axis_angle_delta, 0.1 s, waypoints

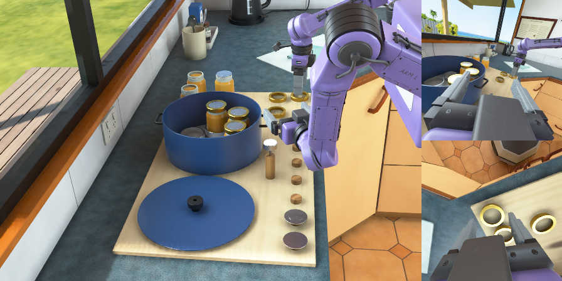R 333 -448 57, 0 0 -100, 26 96 0, 72. L 408 -22 187, 32 -95 0, -95 -32 0, 94. Base. Camera 481 1163 817, 9 -85 -51, -100 -7 -6

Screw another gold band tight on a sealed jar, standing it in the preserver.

right position: 0.1 0.1 -1.5
left position: 0.0 0.0 0.0; rotation: -0.66 0.70 0.27 0.1
base: 0.0 0.0 0.0
